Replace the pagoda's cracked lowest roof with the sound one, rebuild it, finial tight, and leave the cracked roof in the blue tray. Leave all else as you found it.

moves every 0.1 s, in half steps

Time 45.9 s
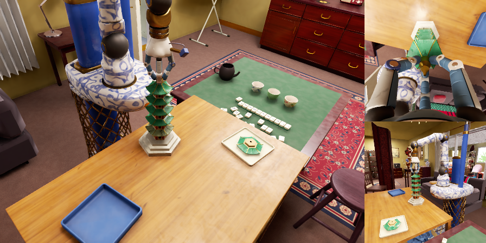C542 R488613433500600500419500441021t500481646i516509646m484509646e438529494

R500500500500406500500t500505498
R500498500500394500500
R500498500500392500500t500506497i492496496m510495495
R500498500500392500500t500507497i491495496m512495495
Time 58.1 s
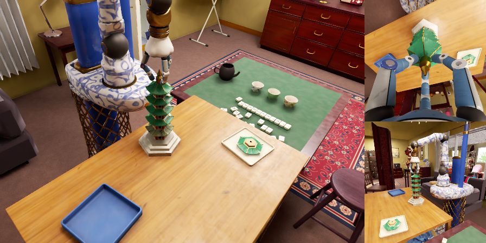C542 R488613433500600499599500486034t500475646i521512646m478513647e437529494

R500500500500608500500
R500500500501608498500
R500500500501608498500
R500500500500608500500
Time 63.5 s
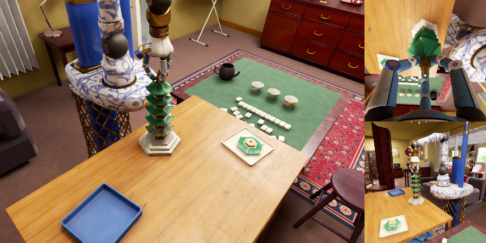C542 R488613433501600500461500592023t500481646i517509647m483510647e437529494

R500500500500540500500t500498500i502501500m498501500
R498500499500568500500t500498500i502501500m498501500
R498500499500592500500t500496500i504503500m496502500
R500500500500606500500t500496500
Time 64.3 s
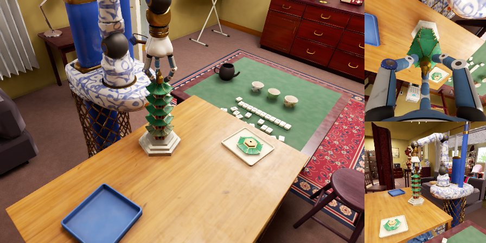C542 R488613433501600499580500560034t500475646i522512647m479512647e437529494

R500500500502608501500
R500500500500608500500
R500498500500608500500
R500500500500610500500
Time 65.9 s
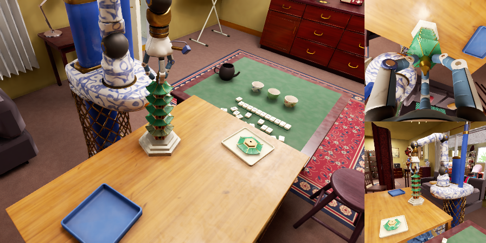C542 R488613433500600500423500436031t500476646i521512647m480512647e438529494

R500500500500556500500m504497500
R500500500498530499500t500505500i495497500m505497500
R500500500498514499500t500505500i495497500m505498500
R500498500500504500500t500501500i495497500m502499500
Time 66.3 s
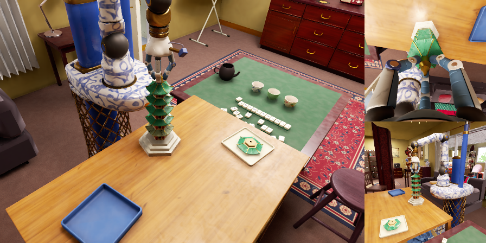C542 R488613433501600499412500453022t500481647i517509648m484509647e438529495

Rt500502499i496498498m504498498
Rt500506497i491495495m508495496
Rt500510495i488494492m512493493
R500500500500496500500t500509496i489494494
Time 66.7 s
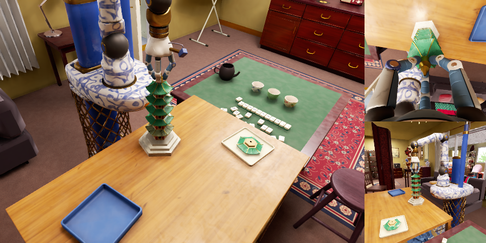C542 R488613433501600500412500453020t500482646i515509647m484509647e438529495

R500498500500480500500i489494494
R500498500500460500500
R500498500500430500500
R500498500500406500500
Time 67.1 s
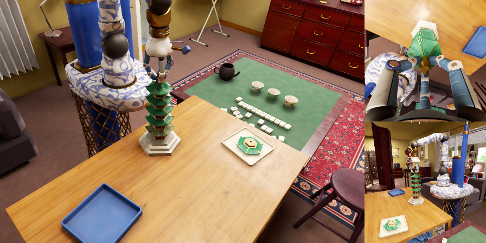C542 R488613433501600500435500424020t500482646i515509647m484508646e438529494

R498498499500394500500
R498498499500392500500
R499498502500392500500
R499498502500390500500
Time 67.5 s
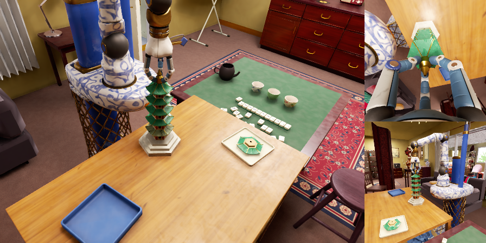C542 R488613433501600500507500400020t500482646i515509647m484508646e438529494

R498498499500390500500
R498498499500392500500i490492495m511495495
R498498499500392500500
R498496499500392500500
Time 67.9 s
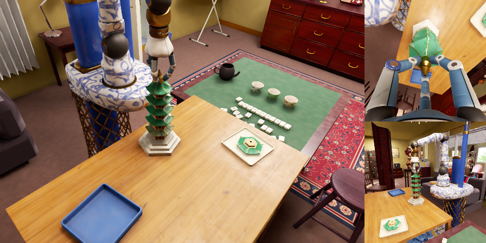C542 R488613433501600500575499434020t500482646i516509647m485509646e438529494

R500498500500392500500
R500498500500390500500
R498498499500392500500
R498498499500392500500
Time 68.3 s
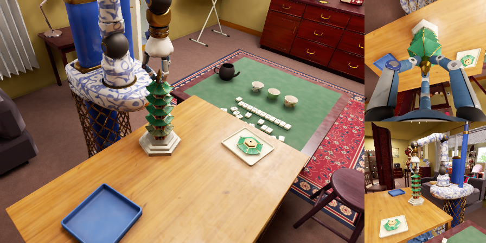C542 R488613433501600500600499496020t500482646i516509647m485509646e438529494

R498498499498392499500
R500498500498392499500
R500496500500392500500
R500498500500390500500
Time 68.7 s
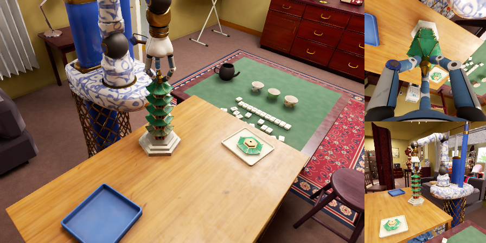C542 R488613433501600500567500574020t500482646i515509647m484509646e437529494

R498498499500392500500
R498496499500392500500
R500498500500392500500
R500498500498396499500
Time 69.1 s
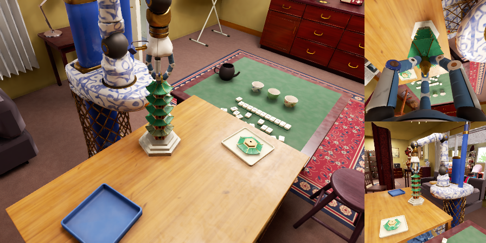C542 R488613433501600500495500600020t500482646i515509647m484509647e437529494

R500498500498414499500
R500498500500440500500
R498498499500468500500i490492494
hold
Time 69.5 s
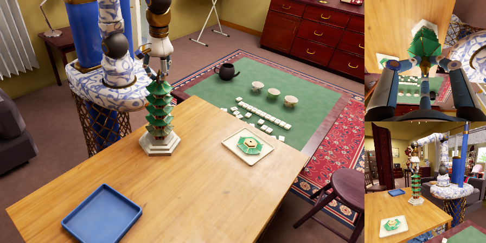C542 R488613433501600500459501591020t500482646i515509647m484509647e437529494

hold
hold
R500498500500502500500t500504498i495496497m506497497
R500498500500508500500t500499500i500500501m501500500
R501498498500522500500i501500500m499500500
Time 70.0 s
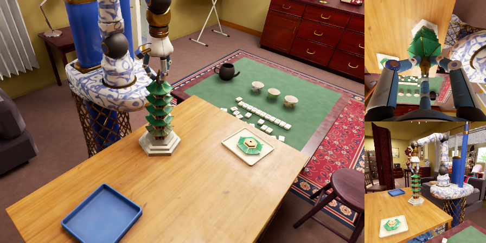C542 R488613433501600500461501592021t500481646i516509647m484509647e437529494

R501498498500538500500t500499500i501501500m498501500
R501498498500566500500t500498500i501501499
R500500500500592500500t500497500i502501499m498501499
R500500500500606500500t500496500i505503499m496502500
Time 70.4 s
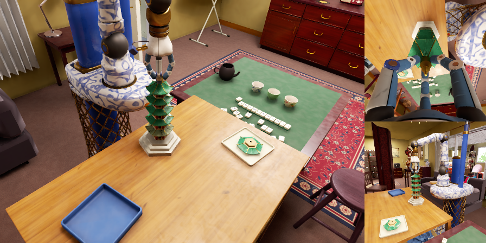C542 R488613433501600499505501600026t500479646i518510647m482510647e437529494

R500500500502608501500
R500500500502610501500t500498500
R500500500500608500500m499501500
R500500500500610500500t500499500
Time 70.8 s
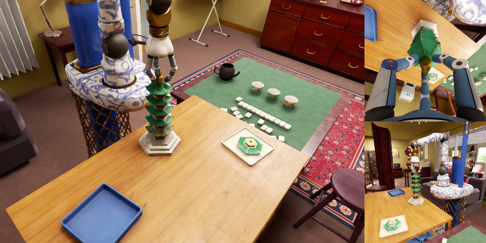C542 R488613433500600500574500567034t500476646i522513646m478512647e437529494

R500498500500608500500
R500500500500608500500
R500500500500608500500
R500500500500608500500
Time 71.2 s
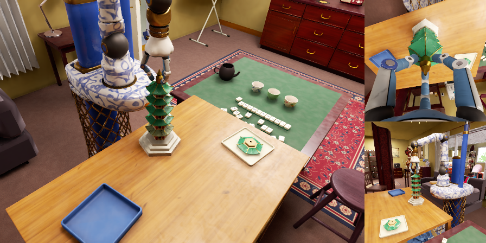C542 R488613433500600499600500496034t500475646i522513646m478512647e437529494

R500500500500608500500
R500500500501608498500
R498498499501610498500
R498498499500610500500
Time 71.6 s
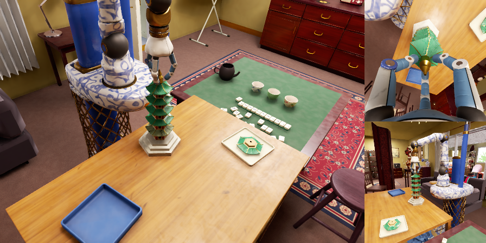C542 R488613433501600500568499427035t500475646i522513646m478512647e437529494

R500500500500608500500
R500500500500608500500
R500500500500608500500
R500500500500608500500
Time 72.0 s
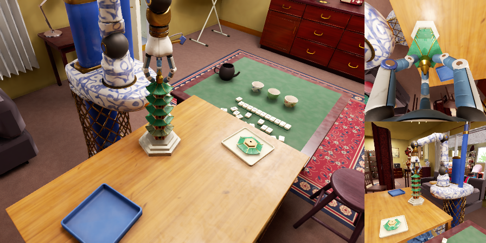C542 R488613433500600499497499400035t500475646i522513646m478512647e438529494

R500500500500608500500
R500500500501608498500
R500500500501604498500t500502500i498499500m503499500
R500498500500584500500t500505500i496498500m505497500
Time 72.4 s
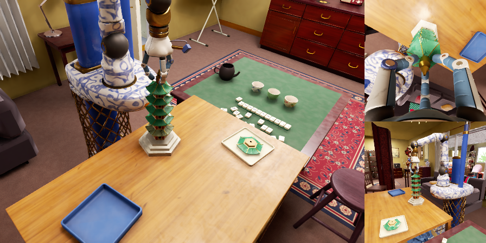C542 R488613433501600500428501430034t500475646i522513646m479512647e438529495

R500498500500558500500
R500500500500530500500t500505500i496498500m505497500
R500500500500512500500t500505500i496498500m505497500
R500500500t500499500i496498500m501500499
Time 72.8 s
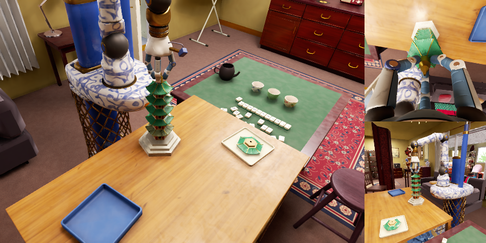C542 R488613433501600500412501453024t500480647i518511646m483510647e438529495

Ri496497500m500500499
R500500500500500500500i496497500
R500500500t500505498i498498498m505497498
R500500500500498500500t500508497i494496496m510494496
R500500500500480500500t500506498i496498497m507496497
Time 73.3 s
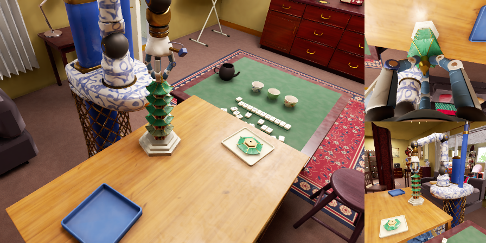C542 R488613433501600500412501452021t500480646i515509646m484509646e438529495

R500500500500458500500t500506498i495497497m507496497
R500500500500430500500i494496497m508495497
R500498500500406500500t500507498m509495496
R500498500500394500500i493495497m510495496
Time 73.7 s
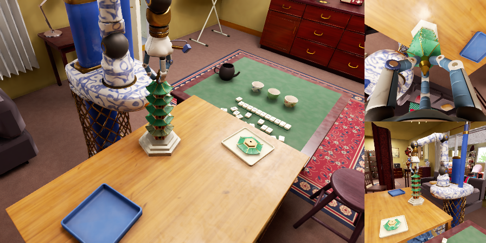C542 R488613433501600500443500418021t500481646i515509646m484509647e438529494

R500500500500392500500t500508497i492494496m511494495
R500500500500392500500t500509496i491494495m512494494
R500500500500392500500i490493495m512493494
R500500500500392500500
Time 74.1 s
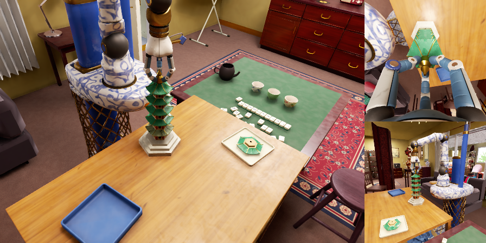C542 R488613433501600500516500401020t500481646i515509646m485509646e438529494

R500498500500390500500
R500498500500392500500
R498500499500392500500
R498500499500392500500
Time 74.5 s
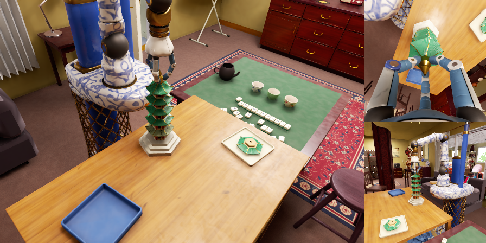C542 R488613433501600500581499441020t500482646i515509646m485509646e438529494

R498498499500392500500
R498498499500390500500
R498500499500392500500
R498500499500390500500
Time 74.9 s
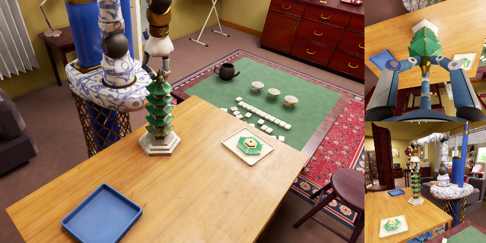C542 R488613433501600500599499516020t500482646i515509646m485510647e437529494

R499498497500392500500
R499498497498392499500
R499498497498392499500
R499498497500392500500i491494495m512493494
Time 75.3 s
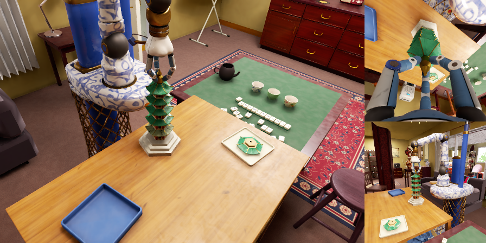C542 R488612433501600500559500580020t500482646i515509646m485510647e437529494

R499500497500392500500i490493495
R499500497500392500500
R499498497498396499500
R501498498498416499500
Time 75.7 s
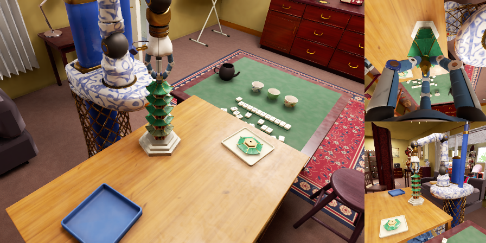C542 R488612433501600500487500599020t500482646i515509646m485510647e437529494

R500498500500442500500
R498500499500468500500
hold
Rt501505498i493496497m509494496
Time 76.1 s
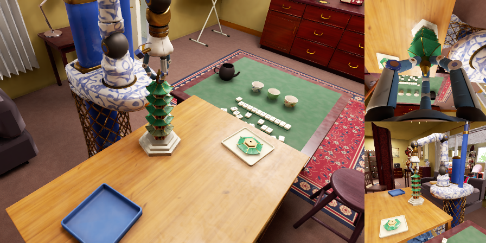C542 R488612433501600500460500592020t500482646i515509646m485510647e437529494

hold
R501498498t501506498i492496496m510494495
R501496498t501508497i491495495m512493494
R501492498t501507497i492496496m511494495
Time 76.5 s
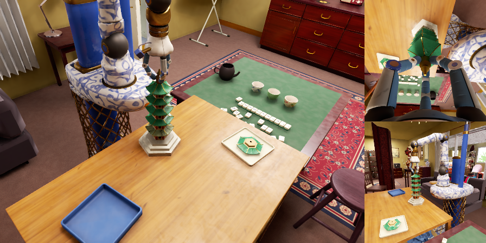C542 R488612433501600500460500592020t500482646i515509646m485510647e437529494

R500490500t501507497i491495496m512493494
R500490500t501505498i493496497m509494496
Rt501505498
Ri492496496m509494495
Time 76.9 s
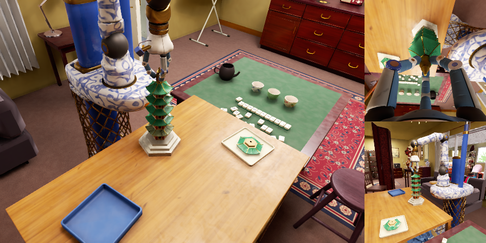C542 R488610433501600500460501592021t500482647i516509646m485510647e437529494

R500498500t501506497
hold
hold
hold
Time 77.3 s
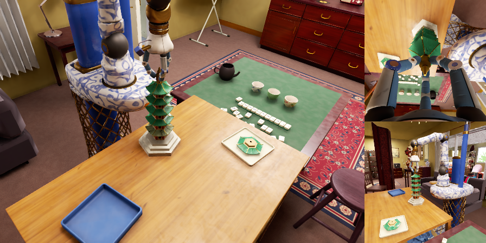C542 R488610433501600500460501592020t500481646i515509646m485510647e437529494

R500480500
R506462502499502502500
R528460511499512502500
R554472522500522500500
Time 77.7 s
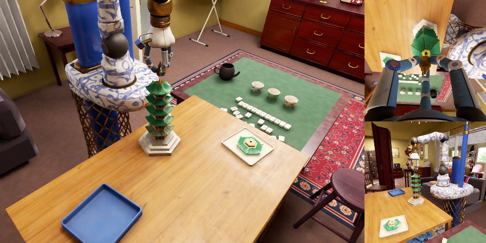C542 R490605434500600499463501593020t500481646i515509646m485510647e437529495

R577486529500532500500m510494495
R586494532500536500500t501508497i491496496m511493494
R592500534500538500500t501509496i490495495m513493493
R591502536501540498500t501509496
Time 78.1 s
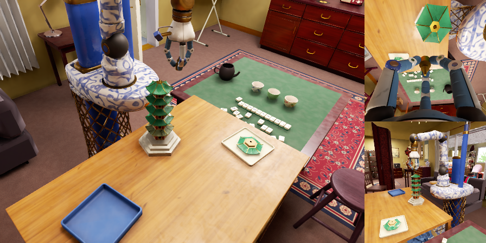C542 R507603441500600499487501599020t500482646i515509646m485510646e444530491

R584508533501540498500t501509496
R572514530501540498500t501508496i489495495
R558526523501538498500
R545536517501540498500
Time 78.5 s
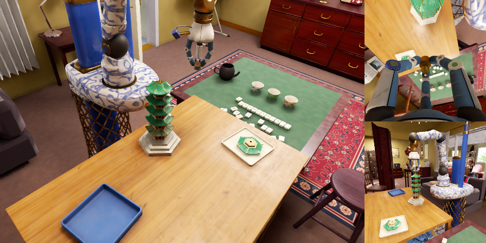C542 R522606447500600500516500599020t500482646i515509646m486510646e453531487

R532546512501540498500
R520556509500540500500
R511564506500538500500t501508497m512492494
R506568502498538499500
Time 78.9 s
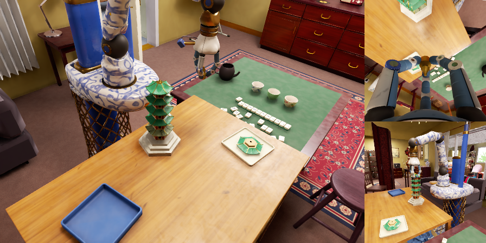C542 R528618449500600500543500590020t500482646i515509646m486510646e458533485

R502570501499540497500
R500572500501540498500
R500570500500538500500
R502570501500538500500
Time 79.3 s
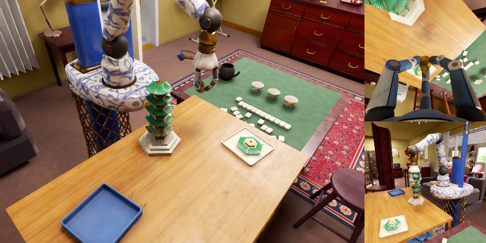C542 R528633449500600500567500575020t500482646i515509646m485510647e463535483

R502570501500538500500
R499572502500540500500
R500570500498540499500
R502572501499538497500
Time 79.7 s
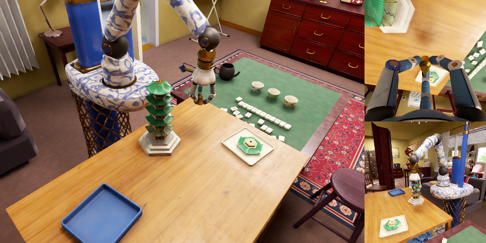C542 R528648449500600500585500552020t500482646i515509646m485510647e470538481

R502582501501536498500
R502594501500534500500
R500606500500522500500
R499608502498510499500
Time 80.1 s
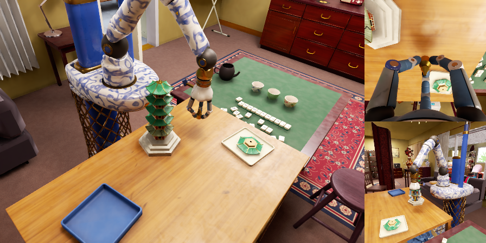C542 R529668449500600500595500532020t500482646i515509646m485510647e481545477

R500592500
R500574500
R500558500501500498500
R498546499
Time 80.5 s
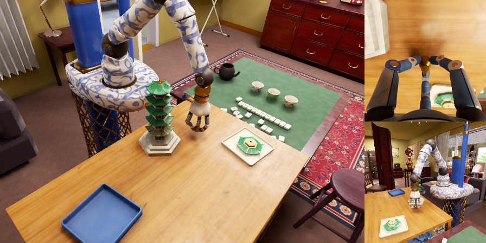C542 R529685449500600500595500531020t500482646i515509646m485510647e490554472

R500530500
R500516500t501506498i492497497m509494495
Rt500502499i497499499m503498498
Rt500499500i501500500m499500500
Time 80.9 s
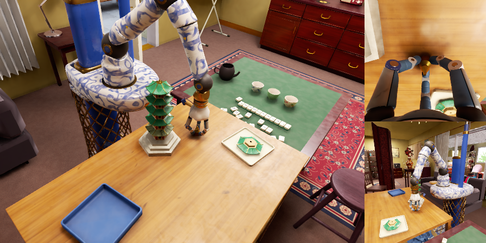C542 R529689449500600500595500530021t500481646i515510646m485510647e493556471

Rt500499500i501501500m499501500
Rt500498500i502501500m499501500
Rt500498500i502501500m498501500
Rt500495500i505503500m494503500
Rt500495500i505503500
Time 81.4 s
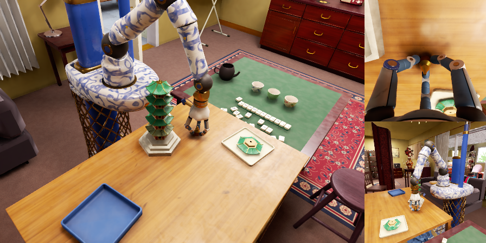C542 R529689449501600500595500531028t500478647i518511647m482512647e492556471

hold
Rm498500500
R500498500i501500500
R500490500i501500500
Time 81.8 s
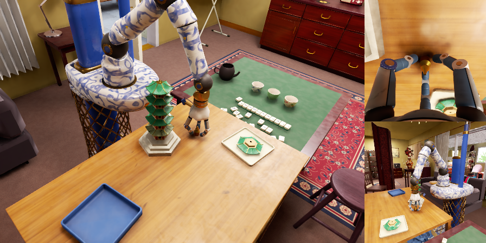C542 R529689449501600500595500531036t500474647i522513647m478513647e492556471

R500480500t500498500i503501500m498501500
R499466502t500492500i507504500m493504500
R499454502t500487500i511506500m488507500
R500428500t500483500i515508500m485508500
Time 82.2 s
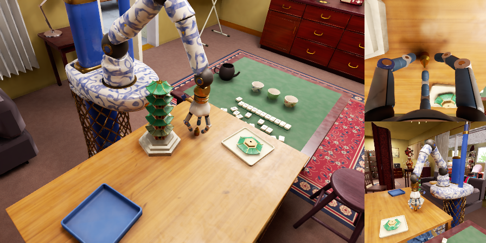C542 R529682450501600500595499531050t500467647i528516647m472516647e489552473

R499404497500498500500t500482500i516509500m484509500
R497390497499494502500t500482500i517510500m484509500
R494386494499486502500t500482500i517510500m483510500
R492386491501478504500t500483500i516509500m484509500
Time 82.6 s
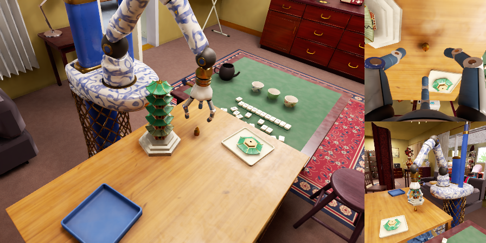C542 R528661449501600499594500535094t500444647i547527647m453527647e476542478

R489386488501472504500m489506499
R489386488499470504500
R487386487499468504500
R487386487499468504500
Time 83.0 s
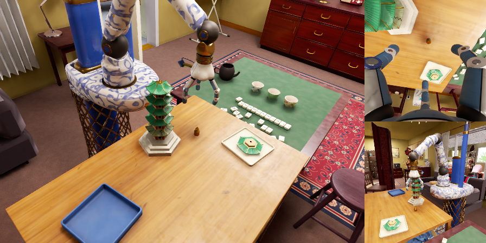C542 R526637447499600498584502554117t500433647i558533647m442533647e464535482

R486386485499466504500
R476390482499466504500
R465396478499466504500
R441416468499468502500
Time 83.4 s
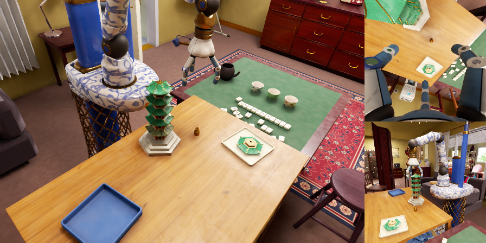C542 R522617444498600497571504570117t500433647i558533647m442533646e455532486

R421438460499470502500
R403466454499474502500
R399486455499478502500
R397496454499480502500
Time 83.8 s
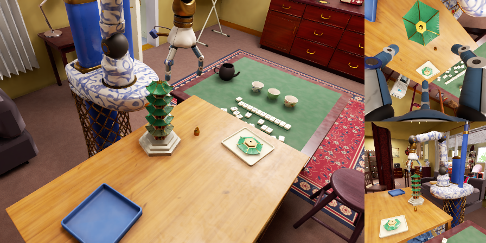C542 R502606434498600495554505584118t500433647i558533647m442533646e443530490

R400498457499482502500
R419500465499486502500
R445500476499490502500
R473500487499494502500
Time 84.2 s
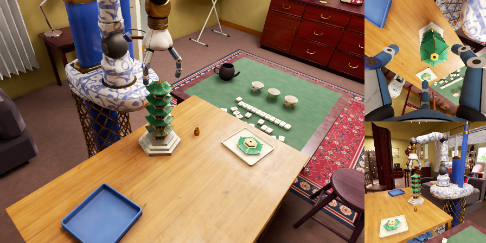C542 R485606427498600495545505589118t500433647i558533647m442533646e437529493

hold
hold
hold
hold
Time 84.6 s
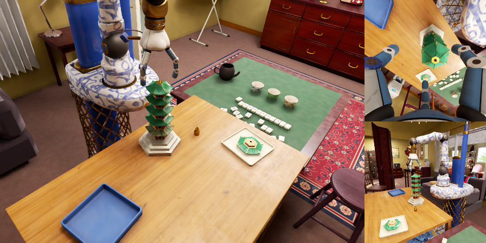C542 R484606426498600495543506590118t500433647i558533647m442533646e437529494

R500518500
R500538500500498500500
R500552500
R500556500
